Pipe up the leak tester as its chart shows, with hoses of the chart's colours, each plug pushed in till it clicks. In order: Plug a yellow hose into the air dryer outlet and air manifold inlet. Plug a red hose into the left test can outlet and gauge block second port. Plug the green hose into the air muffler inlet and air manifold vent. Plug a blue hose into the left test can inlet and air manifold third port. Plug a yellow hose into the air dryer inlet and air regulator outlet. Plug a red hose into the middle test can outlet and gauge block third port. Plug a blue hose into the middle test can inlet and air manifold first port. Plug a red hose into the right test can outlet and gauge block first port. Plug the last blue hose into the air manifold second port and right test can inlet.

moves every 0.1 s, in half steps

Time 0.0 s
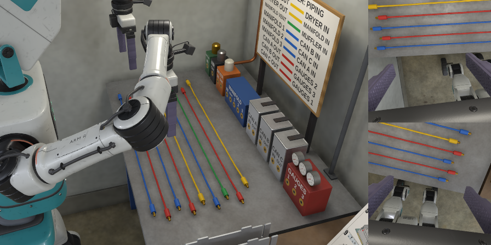C537 R485668472500600500536500407128e480613398 L450666560500600500537500407128e376603573

hold
hold
L499500504500498500500
L494500510501496498500
L491498516500492497500
L487498523500488497500e477500501
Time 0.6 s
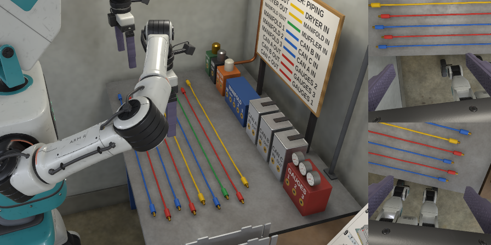C537 R485668472500600500536500407128e480613398 L449666562502600500541499409128e374604574

L483500528501486496500e472498502
L481500531501484496500e466502505
L477502536500480494500e463506505
L473506540500478494500e458510506
L470508540498478493500e454514507
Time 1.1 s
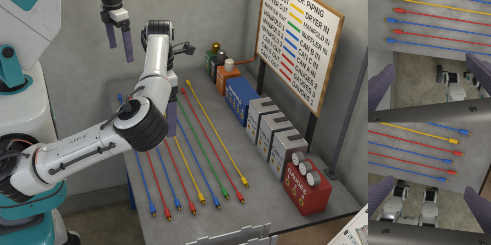C537 R485668472500600500536500407128e480613398 L443667572507600501557497418128e364605575

L469510539498476493500e451518507
L467514538497474492500e448524508
L467522535494474492500e448528508
L469528529491474492500e450534509
L472532520489474491500e452540509
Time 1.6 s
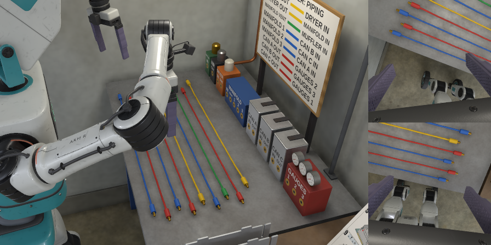C537 R485668472500600500536500407128e480613398 L434673581516599497575486435128e350613578

L475538513487476491500e455546509
L483544504487478491500e460552510
L492548493484480491500e468558512
L499548483481482491500
L504548474481484494500e482562511
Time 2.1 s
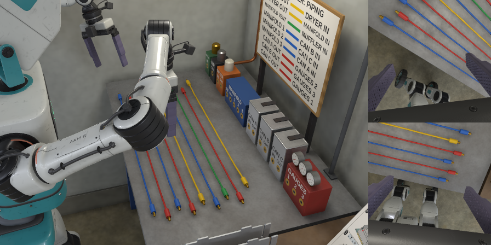C537 R485668472500600500536500407128e480613398 L431685580527595485584469455128e340629581

L502546470484484500500e495560512
L502542464483486504500e507564514
L506538460485488505500e512560513
L513536455488492505500e524554515
L519532448489496506500e532556512
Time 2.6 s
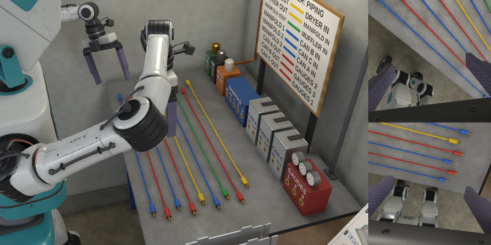C537 R485668472500600500536500407128e480613398 L434696569526593475589467469128e341645584

L523528443492498506500e542550516
L526524443496500507500e549540514
L527516442499502507500e555524513
L529512443502504507500e559516512
L526508446506504508500e560510510
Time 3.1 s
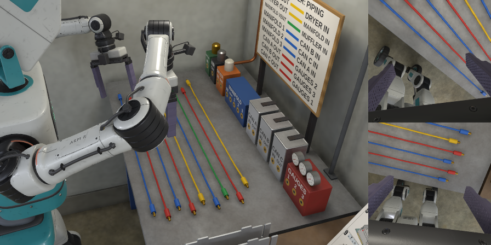C537 R485668472500600500536500407128e480613398 L441702553518595473591474468128e356655588

L522504450510504506500e564502506
L521500455512506505500e564494503
L519498461514506505500e560486502
L516496469519504503500e559478499
L515496476521502503500e555472498
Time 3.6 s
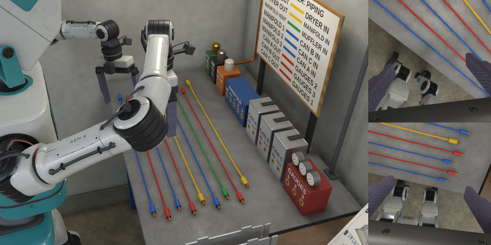C537 R485668472500600500536500407128e480613398 L446701542512598488591484461128e373652588

Re500496500 L512492484523502501500e552464495
Re499496502 L511490491524502500500e546458493
L508490497524500500500e545460489
L507488501524500500500e540460487
L508486507524498497500e533458487
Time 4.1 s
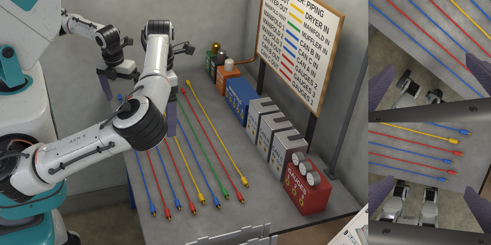C537 R485668472500600500536500407128e480613398 L449699540512599511590493458128e386642586

L508484509524498497500e527456487
L505484512521498497500e523460486
L504486514520498496500e518464486
L504486514520496496500e516466488
L504486514517496496500e515468486
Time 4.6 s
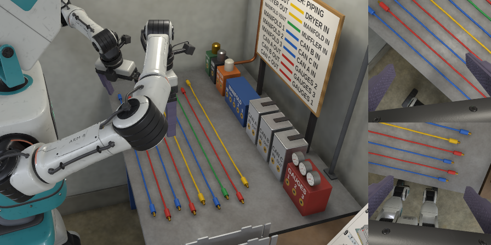C537 R485668472500600500536500407128e480613398 L450694544515594531592498460128e392631582

L504486511513498498500e511474488
L502488510510498498500e506478490
L501492508510498498500e502480494
L500494506507500498500
hold
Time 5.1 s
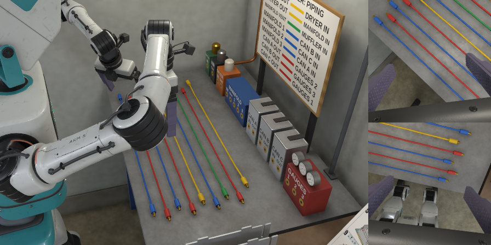C537 R485668472500600500536500407128e480613398 L451692546516591539592500461128e394625580

hold
hold
B500500504
B501500513
B501500525
R500500503 B502500537
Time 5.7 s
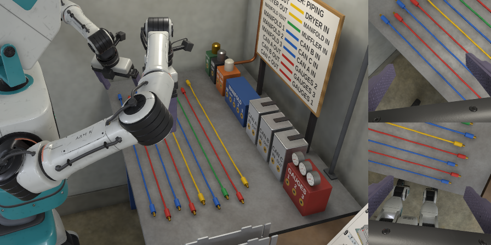C537 R484668478500600500541500409128e482613402 L446692550514591540594500466128e389625580

L497500503 B503500548
R499500501 L497500503500498500500 B503500557
B503500564
R498500501 B503500569
B504501573
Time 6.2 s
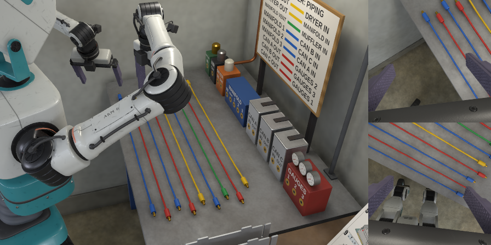C537 R476668504500600500562500421128e492613428 L421692564504591542600500490128e361625581

B504501575
B504500575
B504500573
B503500569
B503500563
